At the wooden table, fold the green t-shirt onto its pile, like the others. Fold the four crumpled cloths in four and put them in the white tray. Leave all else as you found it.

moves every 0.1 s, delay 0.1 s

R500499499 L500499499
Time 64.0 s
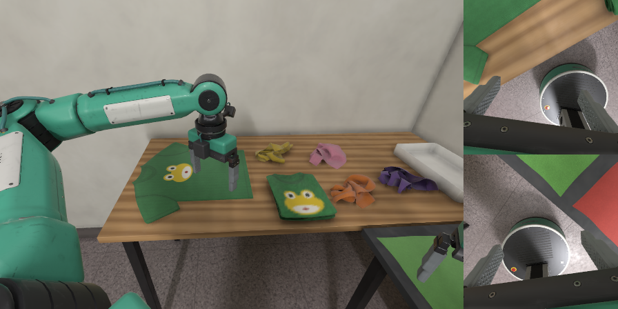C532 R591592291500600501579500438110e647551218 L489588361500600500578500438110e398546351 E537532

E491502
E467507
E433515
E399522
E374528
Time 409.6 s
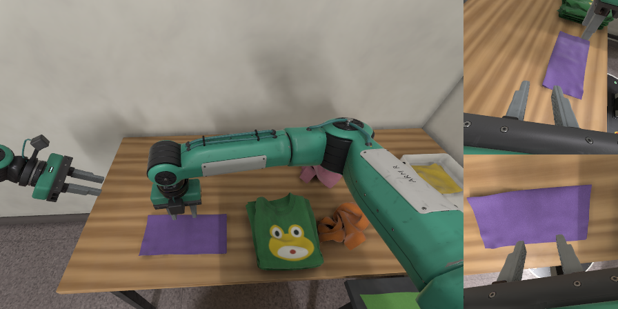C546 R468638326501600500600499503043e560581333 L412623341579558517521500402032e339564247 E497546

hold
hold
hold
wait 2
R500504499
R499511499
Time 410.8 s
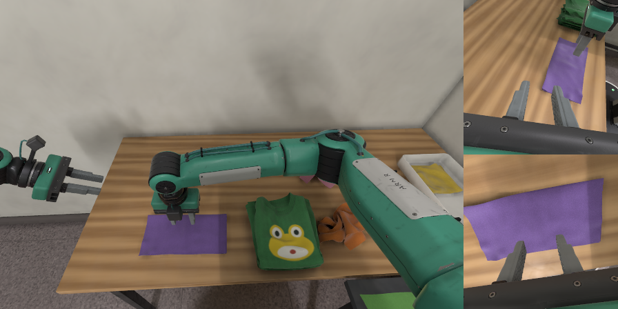C546 R466650326501600500600499500043e558589331 L412623341580557517521500402032e339563247 E497546

R498525499500499501500e495510496
R499519500
R499515499
R500512499
R500510499
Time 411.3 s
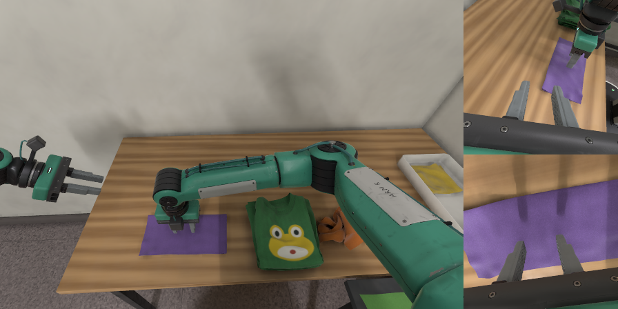C546 R465662326500600499600500501043e556594329 L412623341580557517521500402032e339563247 E497546

R500508499
R500507499
R501506499
R501505499
R501504499
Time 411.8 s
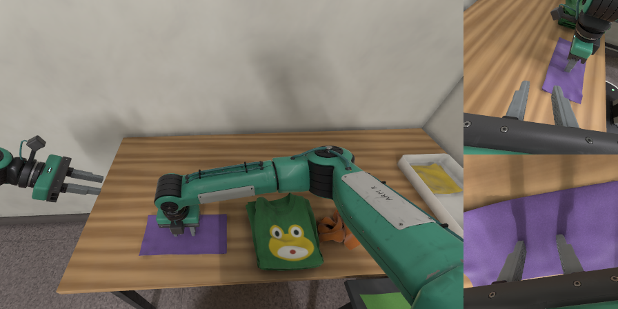C546 R464667326500600500600500501043e556596328 L412623341580557517521500402032e339563247 E497546

R501503499500500500497
hold
hold
hold
hold
R502503499500500500496
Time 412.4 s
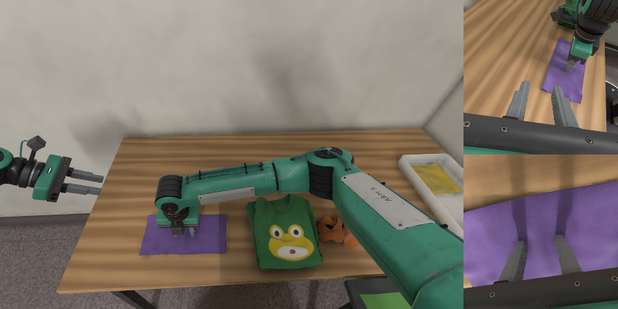C546 R464667326500600500600500501040e556597328 L412623341580557517521500402032e339563248 E497546

hold
hold
hold
R501503499500500499494
hold
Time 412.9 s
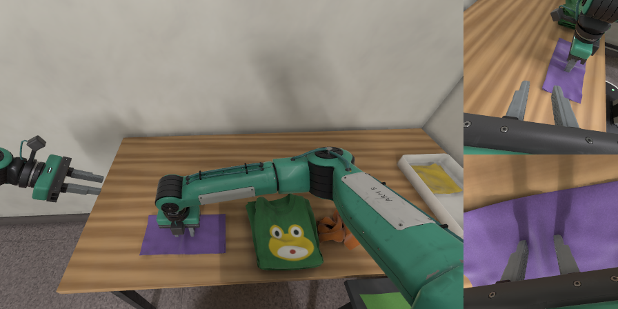C546 R464667326500600500600500501031e556597328 L412623341580557517521500402032e339563248 E497546

hold
hold
R502503499500500500494
hold
hold
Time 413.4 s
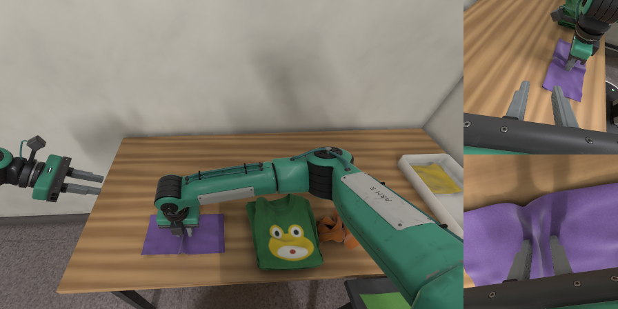C546 R464667326500600500600500501025e556597328 L412623341580557517521500402032e339563247 E497546

hold
hold
hold
R502503499500500500495
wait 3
R502503500500500499495
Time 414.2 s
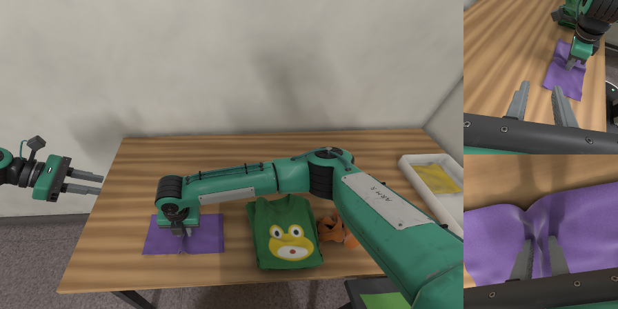C546 R464667326500600500600500501021e556597328 L412623341580557517521500402032e339563247 E497546

hold
hold
L501499500
R502503499500500500495
hold
hold
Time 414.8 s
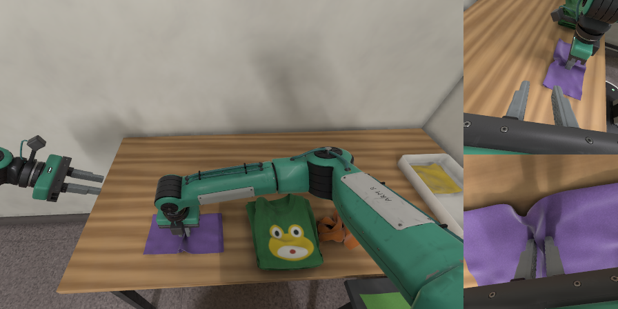C546 R464667326500600500600500502013e556597328 L412623341580557517521500402032e339563248 E497546

hold
R502503499500500500496
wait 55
R501502499
hold
R501501499
R501500499
R501499500500500500495
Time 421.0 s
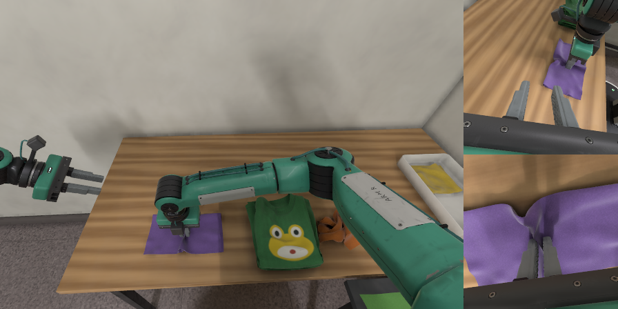C546 R464667326500600500600500502008e556597328 L412623341580557517521500402032e339563247 E497546

R501498500
hold
hold
R501498499
hold
R501499499500501500490
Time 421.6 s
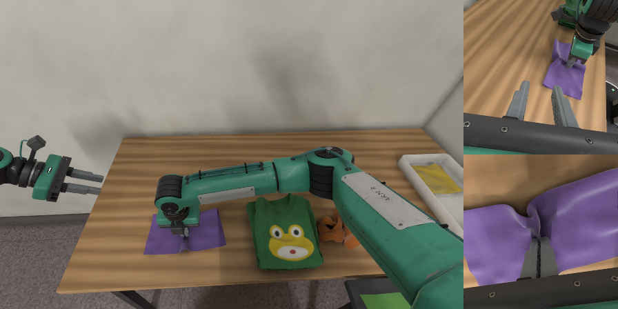C546 R464666326500600500600500502002e556596328 L412623341580557517521500402032e339563247 E497546

hold
R501499499500500500500
hold
hold
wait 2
R501500499500500500510
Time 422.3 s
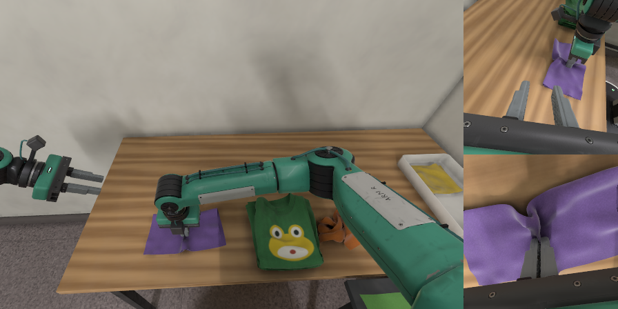C546 R464666326500600500600500501002e556596328 L412623341580557517521500402032e339563247 E497546

R501499499500500500509
hold
hold
R501499500500500500511
hold
hold
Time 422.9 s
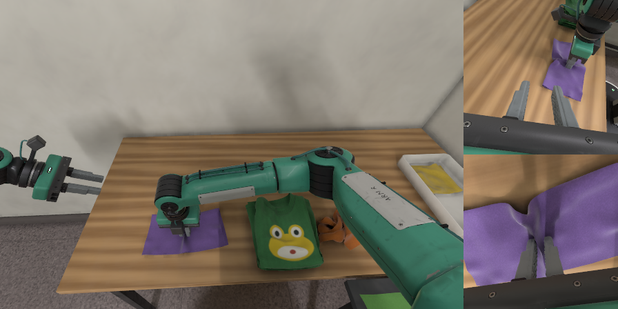C546 R465666326500600500600500501022e556596328 L412623341580557517521500402032e339563247 E497546

hold
R500499499500500500512
hold
hold
hold
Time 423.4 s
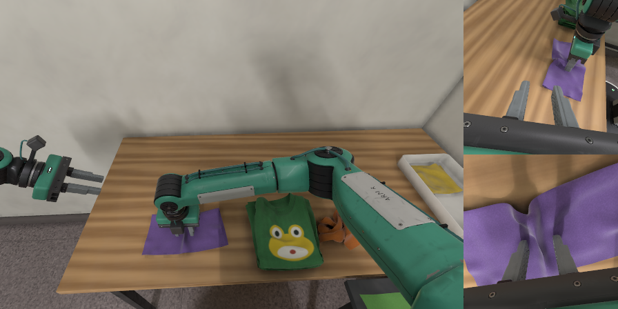C546 R464666326501600500600499501034e556596328 L412623341580557517521500402032e339563247 E497546

hold
hold
hold
R501499499
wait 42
R501498499500500500512
R501496499
R501492499500500501513
R501490499
R501489499500500500512
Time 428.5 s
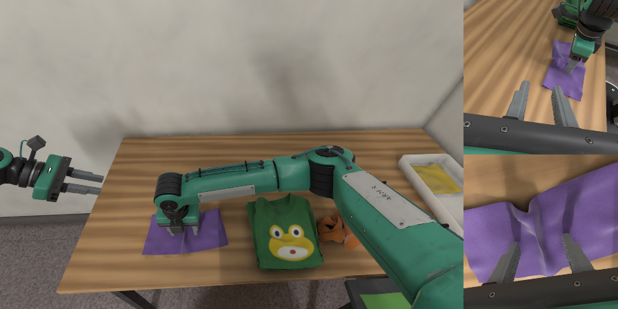C546 R464663326500600500600500501059e557595329 L412623341580557517521500402032e339563247 E497546

R501488499e498491503
R500489499500500500513
R501491500
R501495499
hold
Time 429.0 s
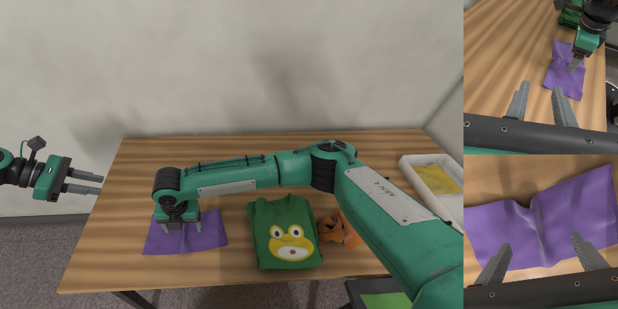C546 R464659326500600499600500501084e557592330 L412624341580557517521500402032e339563247 E497546

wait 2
R501503500501498500500
R501508500501496500500
R501510500500495500500
R501510500500495500500
R501510501500494500500
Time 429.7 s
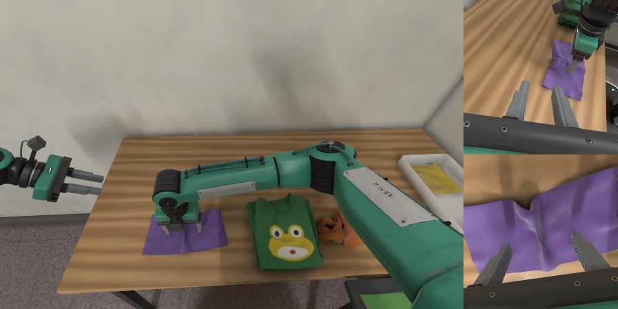C546 R464663327500600500600500507084e556594329 L412623341580557517521500402032e339563247 E497546

R501510501500495500500
R501507500
R501505499500499501500
R501503499
R501503499
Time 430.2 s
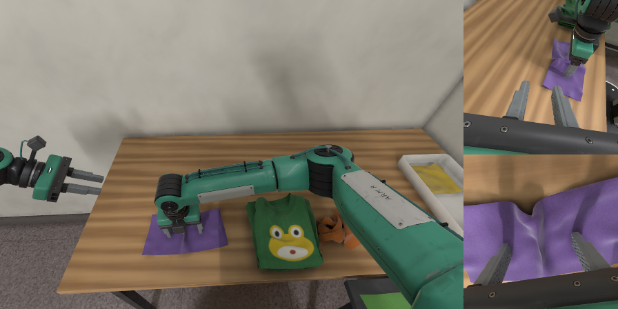C546 R464667327500600500599500513084e556596328 L412623341580557517521500402032e339563247 E497546

hold
hold
R501503499500500499490
R501503499500500499490
R501503499500500500500
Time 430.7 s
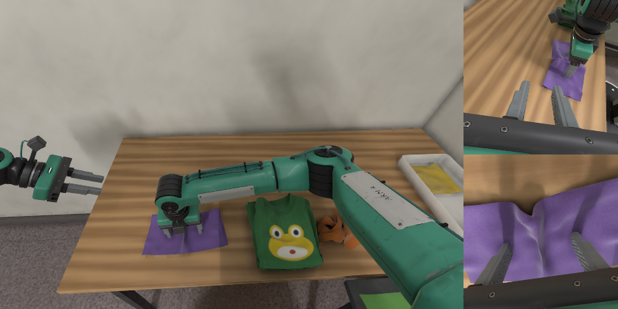C546 R464667327500600500599500513075e555596329 L412624341580557517521500402032e339563248 E497546

hold
R502503499500500499493
hold
hold
R502503499500500500500
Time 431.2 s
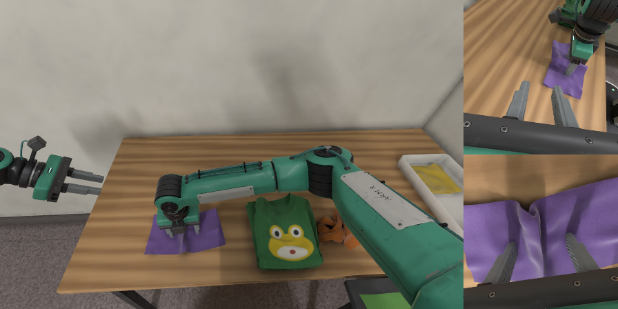C546 R464667327500600500599500513068e556596329 L412624341580557517521500402032e339563248 E497546

R502503499500500500493
hold
hold
hold
R502503499500500499492
hold
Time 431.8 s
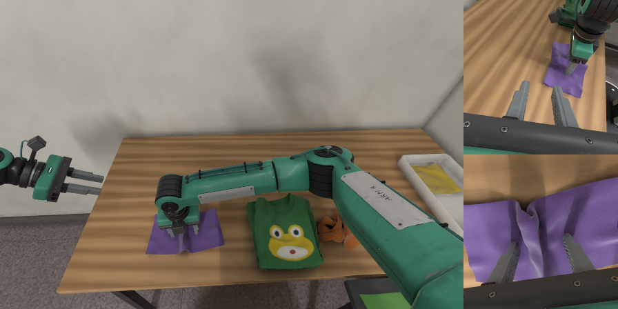C546 R464667327500600500599500513054e556596329 L412623341580557517521500402032e339563248 E497546

hold
hold
R502503499500500500492
hold
hold
hold
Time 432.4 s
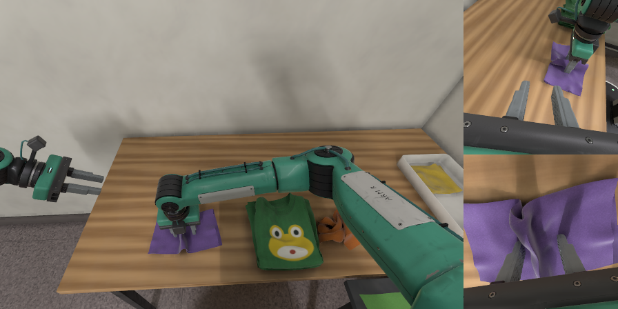C546 R464667327500600500599500513046e556596329 L412623341580557517521500402032e339563248 E497546

R502503499500500499492
hold
hold
hold
R502503499500500500492
hold
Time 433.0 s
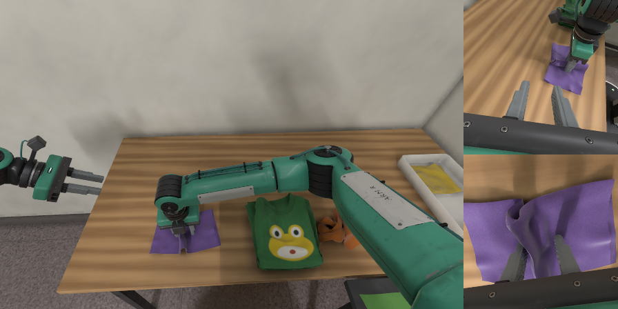C546 R464667327500600500599500513031e556596329 L412623341580557517521500402032e339563248 E497546

hold
hold
R502503499500500500492
hold
hold
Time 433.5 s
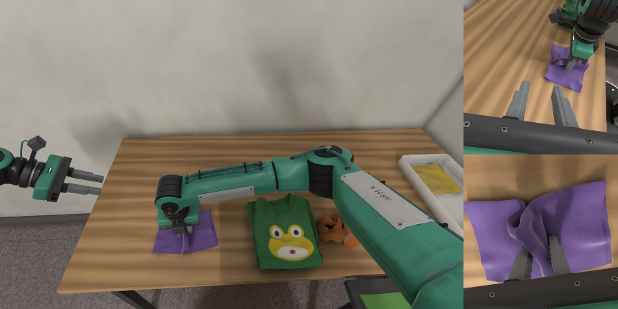C546 R464667327500600500599500513023e556596329 L412623341580557517521500402032e339563248 E497546

hold
hold
hold
R502503499500500499495
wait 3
R502503500500501500494
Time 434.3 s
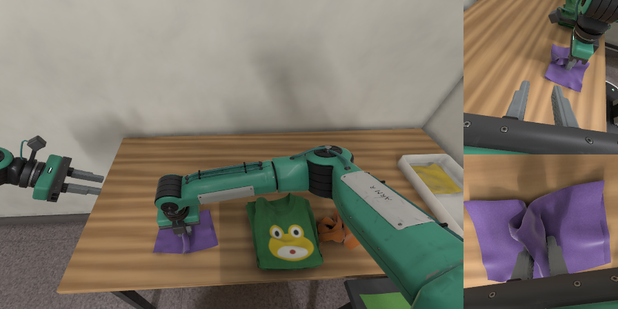C546 R464667327500600500599500513019e556596329 L412623341580557517521500402032e339563248 E497546

hold
hold
hold
R502503499500500500496
hold
hold
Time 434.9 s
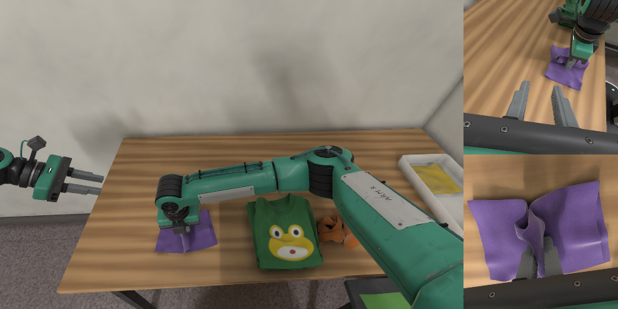C546 R464667327500600500599500512010e556596329 L412623341580557517521500402032e339563248 E497546

hold
R502502499500500499495
R502502499500500499495
R501501499
R502500499
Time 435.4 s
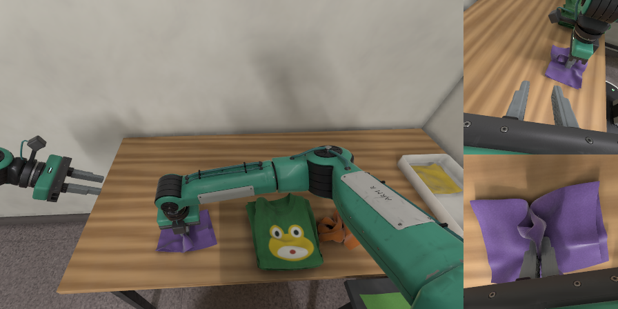C546 R464667327500600500599500513004e556596328 L412623341580557517521500402032e339563248 E497546

R502499500
R501498500500500500490
R501497499
hold
hold
hold
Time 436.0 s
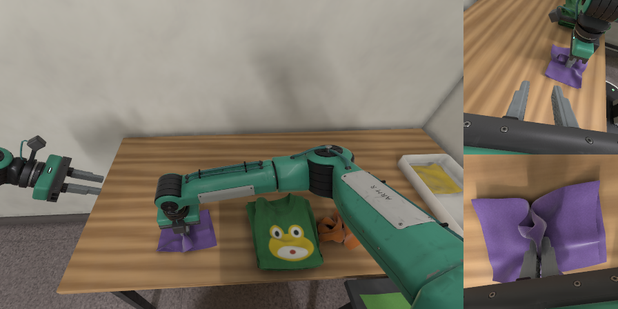C546 R464666327500600500599500512004e556595328 L412623341580557517521500402032e339563247 E497546

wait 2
R501498499
R501496499
R501493500
R501491500
R500488499
R500486499e499492503
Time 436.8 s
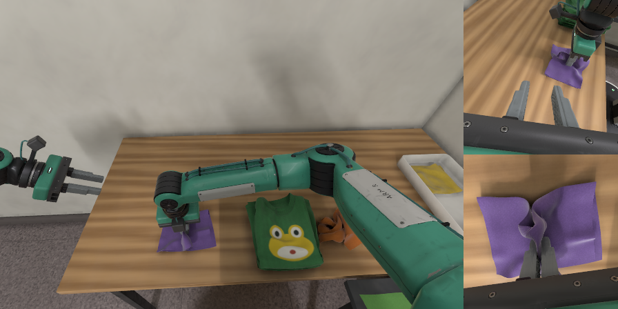C546 R464663327500600500599500513004e556594329 L412623341580557517521500402032e339563247 E497546

R501485499e499490504
R501484500
R501483499
R501482499
R501482499
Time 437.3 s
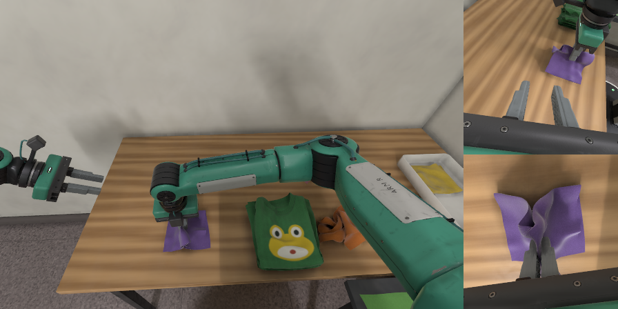C546 R464654327500600500599500512004e557589331 L412623341580557517521500402032e339563247 E497546

R500482499
R501481500
R502479500500501500500
R503476500500502500500
R504474500500502500500
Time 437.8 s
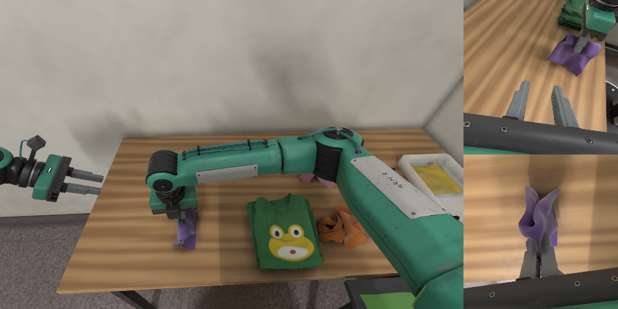C546 R465644327500600500599500511004e557584332 L412623341580557517521500402032e339563247 E497546

R504472501500502500500e503484504
R505471501
R506470501500502500500
R505471501
R505472501500502500500
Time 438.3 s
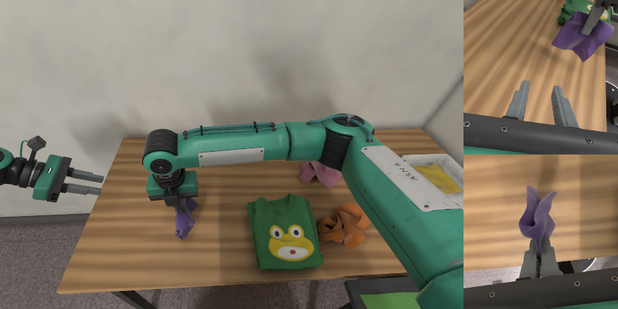C546 R467630328500600500600500508004e560577334 L412623341580557517521500402032e339563247 E497546

R505474501
R505478501500502500500
R504481500
R503486500500502500500
R503491500
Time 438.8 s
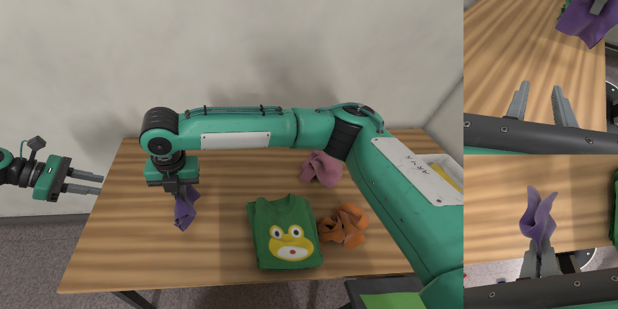C546 R468619329500600500600500505004e561572335 L412623341580557517521500402032e339563247 E497546

R502495500
hold
R501499499
hold
hold
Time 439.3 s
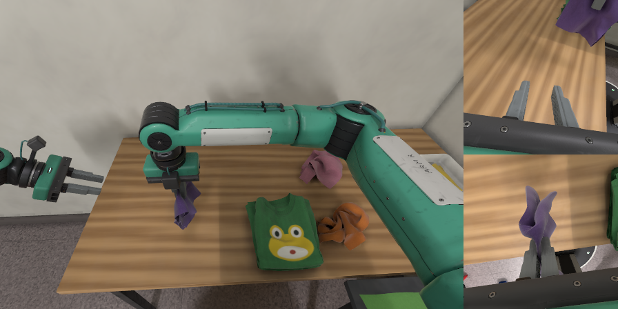C546 R469618329500600500600500504004e561571335 L412623341580557517521500402032e339563247 E497546

R501499499500501500500
hold
hold
hold
R504499500
R507499500500499500500
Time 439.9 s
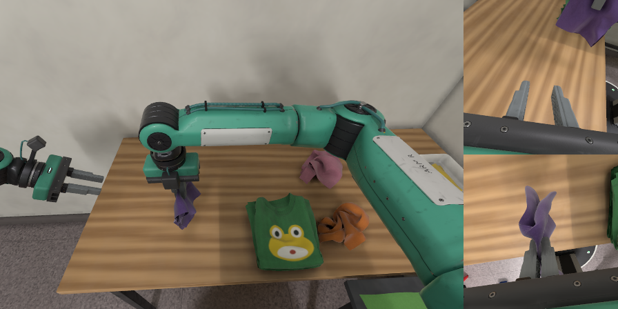C546 R469618329500600500600500504004e562571335 L412623341580557517521500402032e339563247 E497546

R512499501
R517498502e514497500
R523498504e521496500
R528497505
R532497506
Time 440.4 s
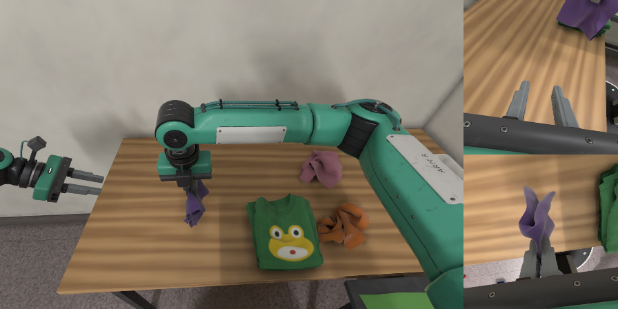C546 R478617331500600500600500505004e571570335 L412623341580557517521500402032e339563247 E497546

R535496506500499500500
R539497507
R542497507
R545497508
R547497508
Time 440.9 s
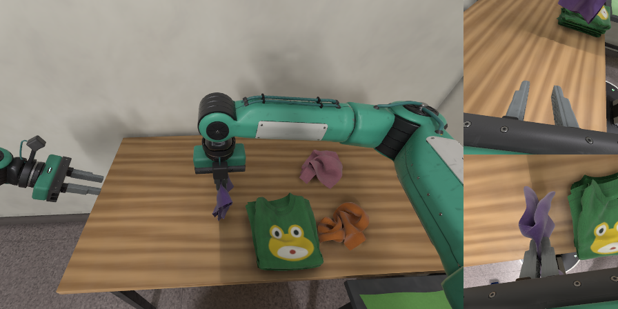C546 R499616335500600500600500506004e591570331 L412623341580557517521500402032e339563247 E497546

R549497508e546496484
R550497507e544494482
R551497507500499499500e546495479
R551497507e543497477
R552497508e543496474
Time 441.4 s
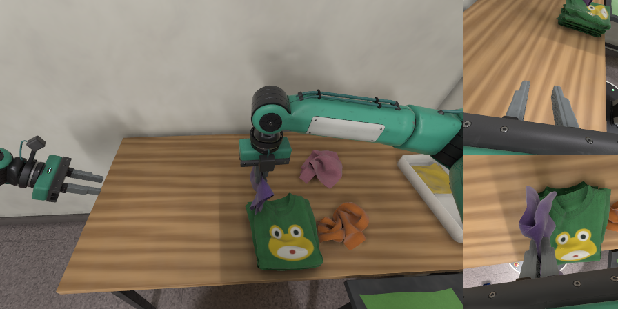C546 R524615339500600500600500506004e615568320 L412623341580557517521500402032e338563247 E497546

R551497507500500500500
R550497505
R549498504
R547499504500499500500
R546499503
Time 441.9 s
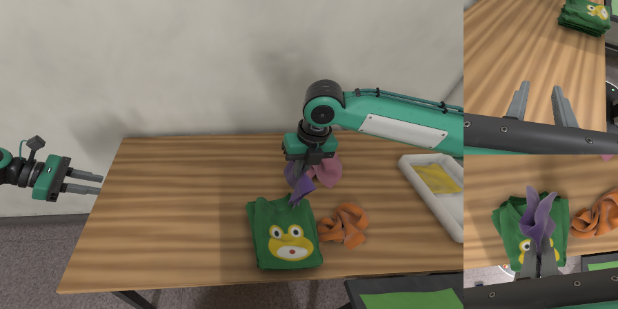C546 R550614342500600500600500507004e635566304 L411623341580557517521500402032e338563247 E497546

R545499502
R545500501500499499500
R546500500e523494469
R547501499500499500500e523493466
R549501498500499500500
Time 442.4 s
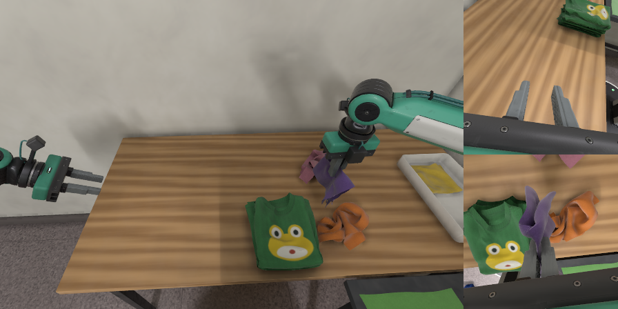C546 R574614342500600500600500509004e648564287 L411623341580557517521500402032e338563247 E497546

R550501497500499500500
R550501497500499500500
R550502497500499500500
R550502497
R549503497500499499500
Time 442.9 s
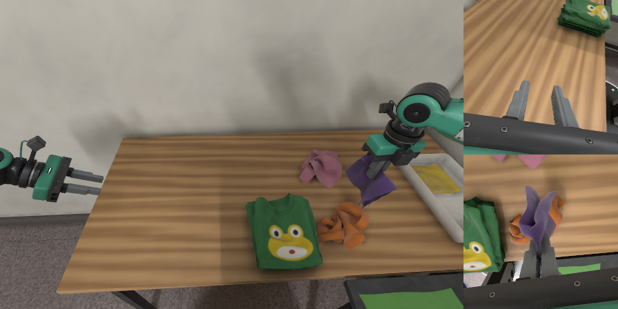C546 R600616341500600500599500511004e657562268 L411623341580557517521500402032e338563248 E497546

R547503496500498499500
R545503496
R543503497500499500500
R541503497500499500500
R537503497
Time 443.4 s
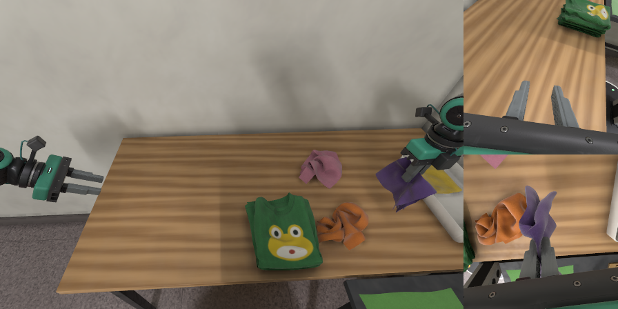C546 R623618340500600499599500513004e660560255 L411623341580557517521500402032e338563248 E497546

R534504498501499500500
R532506498
R531508498500499501500
R530511498500499501500
R529513498500499501500
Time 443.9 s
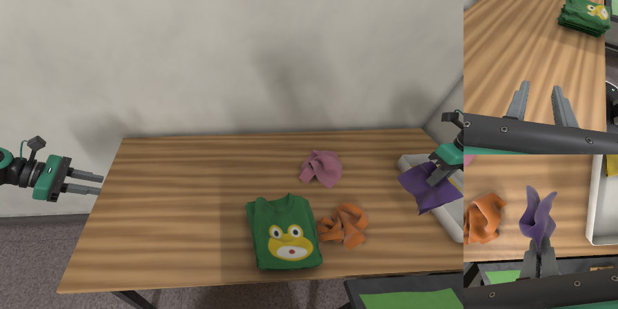C546 R640622339499600500599501515004e661559248 L411623341580557517521500402032e338563248 E497546

R528515498500499501500
R527516498500499502500
R526517498
R524516498501500501500
R520514498501499501500
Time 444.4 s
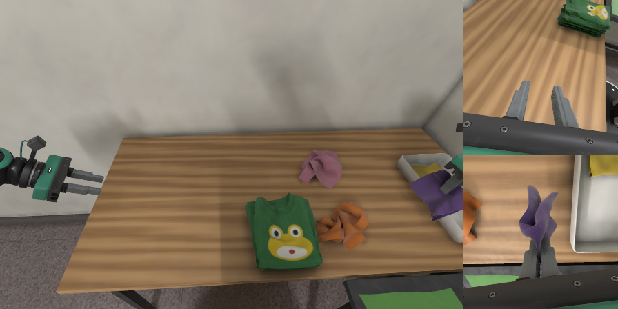C546 R654631338496600500599504516004e661560247 L411623341580557517521500402032e338563248 E497546

R516512498500499501500
R511508499500499502500
R507505499
hold
R500500499
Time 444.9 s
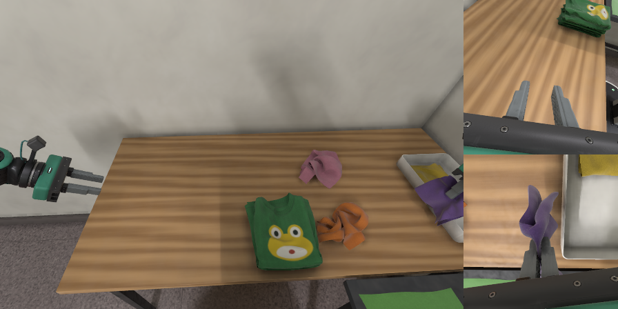C546 R659635338494600500598506517004e661560247 L411623341580557517521500402032e338563248 E497546

hold
hold
hold
hold
R498498499
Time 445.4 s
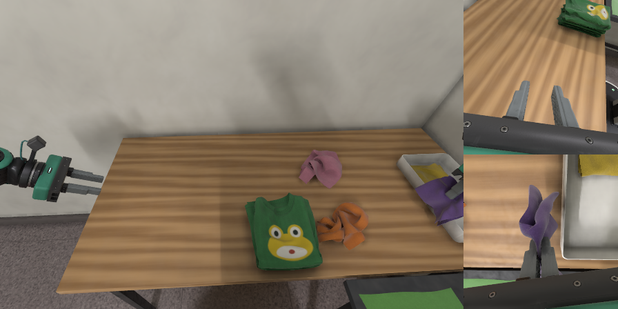C546 R659635338494600500598506517004e661560247 L411623341580557517521500402032e338563248 E497546

hold
hold
hold
hold
E492499
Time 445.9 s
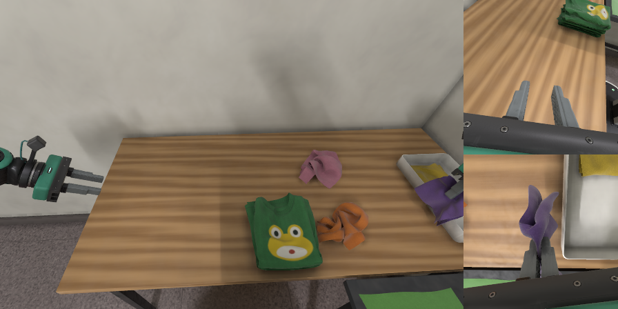C546 R659635338494600500598506517004e661560247 L411623341580557517521500402032e338563248 E497546

E469496
E436491
E404486
E384484
E382483
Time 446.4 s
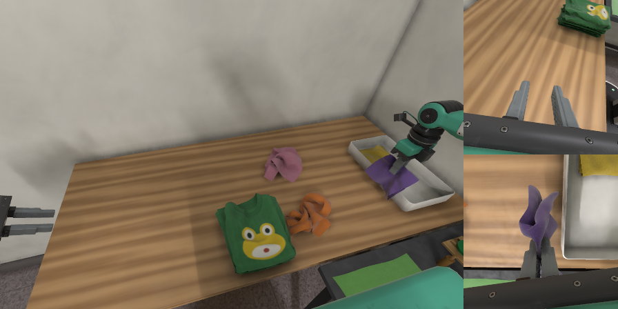C544 R615636384494600498587506549004e646561298 L380624306570557543552500415032e341564194 E478543

E399486
E433490
hold
hold
hold
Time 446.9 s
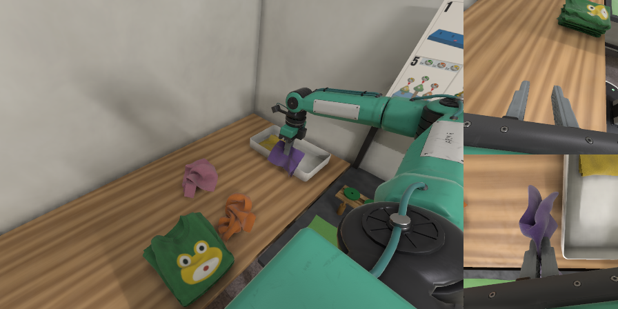C541 R553637414495600496565506576004e612562345 L360625258551557565579500438032e363566140 E457540

hold
hold
hold
R504500502499500501500
R508502506498500502500
R512505510498500503500
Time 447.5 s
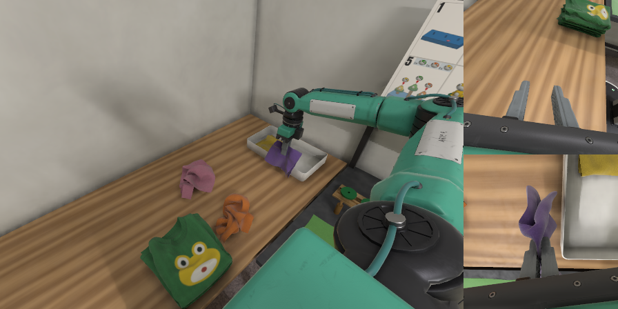C540 R554638415494600494564508576004e612562346 L360626258550557565579500439032e364566139 E457540

R516507514498500503500
R518508515498500502500
R518508515498500502500
R518509515499500502500
R517511514499500502500
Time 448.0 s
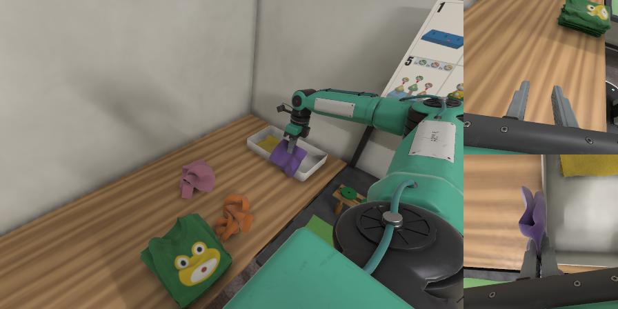C540 R561641422490599491564513576004e610564348 L360626258550557565579500439032e364566139 E457540

R501500500500500500500
hold
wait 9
R500500500
hold
hold
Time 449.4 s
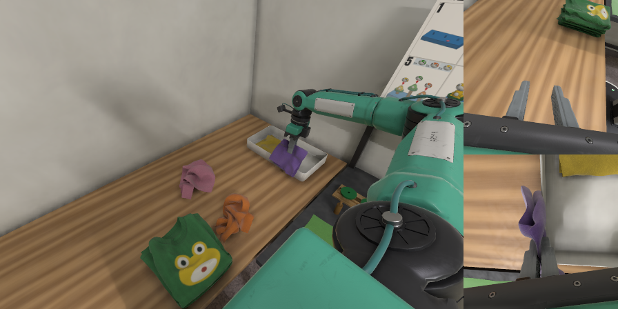C540 R561642422490599491564513576004e609564348 L360626258550557565579500439032e364566139 E457540

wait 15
R500499499
hold
hold
hold
R501499499498502495500
R501499499495505489500
R499499500494506486500
